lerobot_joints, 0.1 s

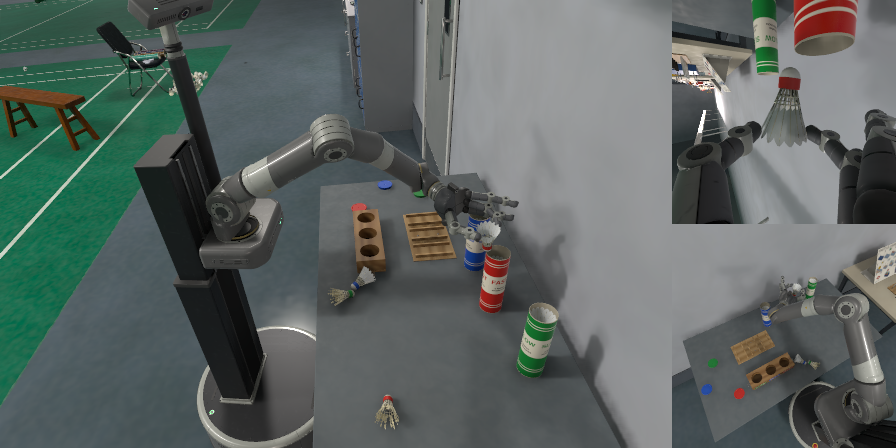R joints 9 53 37 94 93 -106 -98, 799 -21 336, 65 -74 -16, 76 65 8, 58, tips 0 -43 176, 30 110 169, 0 38 178, -30 106 170. Torso joints 776. Base. Camera 580 -1069 1133, -16 79 -59, 99 12 -9
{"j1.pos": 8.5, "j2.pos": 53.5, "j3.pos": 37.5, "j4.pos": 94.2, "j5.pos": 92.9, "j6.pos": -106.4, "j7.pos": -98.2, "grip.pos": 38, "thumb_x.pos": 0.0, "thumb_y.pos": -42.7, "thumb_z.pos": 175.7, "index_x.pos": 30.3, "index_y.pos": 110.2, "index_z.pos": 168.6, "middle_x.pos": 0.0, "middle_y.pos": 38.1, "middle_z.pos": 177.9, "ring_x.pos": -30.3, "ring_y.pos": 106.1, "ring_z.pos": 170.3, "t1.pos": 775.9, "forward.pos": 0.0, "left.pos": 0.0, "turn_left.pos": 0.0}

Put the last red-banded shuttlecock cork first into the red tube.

{"j1.pos": 8.9, "j2.pos": 54.7, "j3.pos": 37.8, "j4.pos": 92.5, "j5.pos": 83.7, "j6.pos": -100.6, "j7.pos": -107.5, "grip.pos": 28, "thumb_x.pos": 0.0, "thumb_y.pos": -38.5, "thumb_z.pos": 175.2, "index_x.pos": 30.3, "index_y.pos": 110.1, "index_z.pos": 168.7, "middle_x.pos": 0.0, "middle_y.pos": 31.6, "middle_z.pos": 176.9, "ring_x.pos": -30.3, "ring_y.pos": 105.8, "ring_z.pos": 170.4, "t1.pos": 776.3, "forward.pos": 0.2, "left.pos": 0.0, "turn_left.pos": 0.0}
